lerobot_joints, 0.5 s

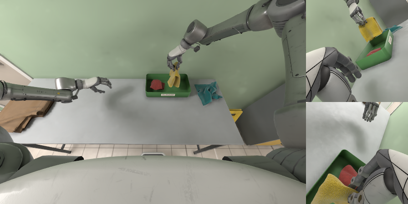R joints 101 44 -132 70 -11 46 89, 692 -144 1032, 0 -18 -98, 0 98 -18, 4, tips 16 36 134, 26 55 136, 7 57 136, -11 52 132. L joints 64 75 -115 92 39 38 28, 604 340 918, 23 -41 -88, -42 78 -47, 49, tips 13 -18 134, 25 -83 135, 7 -83 135, -12 -85 132. Torso joints 810. Base. Head 0 57. Camera 127 2 1495, 54 0 -84, 0 -100 0
{"right_j1.pos": 101.4, "right_j2.pos": 43.5, "right_j3.pos": -132.4, "right_j4.pos": 70.5, "right_j5.pos": -11.4, "right_j6.pos": 45.9, "right_j7.pos": 89.2, "right_grip.pos": 4, "right_thumb_x.pos": 16.1, "right_thumb_y.pos": 35.9, "right_thumb_z.pos": 134.4, "right_index_x.pos": 25.7, "right_index_y.pos": 54.5, "right_index_z.pos": 135.6, "right_middle_x.pos": 6.9, "right_middle_y.pos": 57.3, "right_middle_z.pos": 135.7, "right_ring_x.pos": -11.1, "right_ring_y.pos": 51.7, "right_ring_z.pos": 131.6, "left_j1.pos": 64.0, "left_j2.pos": 75.2, "left_j3.pos": -114.6, "left_j4.pos": 92.0, "left_j5.pos": 39.4, "left_j6.pos": 38.2, "left_j7.pos": 28.3, "left_grip.pos": 47, "left_thumb_x.pos": 13.3, "left_thumb_y.pos": -18.1, "left_thumb_z.pos": 133.9, "left_index_x.pos": 24.6, "left_index_y.pos": -83.3, "left_index_z.pos": 135.4, "left_middle_x.pos": 6.6, "left_middle_y.pos": -83.4, "left_middle_z.pos": 135.4, "left_ring_x.pos": -11.6, "left_ring_y.pos": -84.6, "left_ring_z.pos": 131.7, "t1.pos": 809.9, "forward.pos": 0.0, "left.pos": 0.0, "turn_left.pos": 0.0, "pan.pos": 0.0, "tilt.pos": 57.2}

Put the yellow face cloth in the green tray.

{"right_j1.pos": 94.8, "right_j2.pos": 46.2, "right_j3.pos": -126.5, "right_j4.pos": 61.8, "right_j5.pos": -22.3, "right_j6.pos": 52.8, "right_j7.pos": 90.3, "right_grip.pos": 0, "right_thumb_x.pos": 18.0, "right_thumb_y.pos": 58.2, "right_thumb_z.pos": 126.5, "right_index_x.pos": 22.3, "right_index_y.pos": 43.0, "right_index_z.pos": 130.5, "right_middle_x.pos": 6.1, "right_middle_y.pos": 49.4, "right_middle_z.pos": 131.8, "right_ring_x.pos": -11.1, "right_ring_y.pos": 51.4, "right_ring_z.pos": 131.5, "left_j1.pos": 64.1, "left_j2.pos": 75.2, "left_j3.pos": -114.7, "left_j4.pos": 92.0, "left_j5.pos": 39.4, "left_j6.pos": 38.3, "left_j7.pos": 28.4, "left_grip.pos": 47, "left_thumb_x.pos": 13.4, "left_thumb_y.pos": -18.0, "left_thumb_z.pos": 133.9, "left_index_x.pos": 24.7, "left_index_y.pos": -83.4, "left_index_z.pos": 135.4, "left_middle_x.pos": 6.6, "left_middle_y.pos": -83.4, "left_middle_z.pos": 135.5, "left_ring_x.pos": -11.6, "left_ring_y.pos": -84.7, "left_ring_z.pos": 131.7, "t1.pos": 809.0, "forward.pos": 0.0, "left.pos": -0.1, "turn_left.pos": 0.0, "pan.pos": 0.1, "tilt.pos": 57.2}
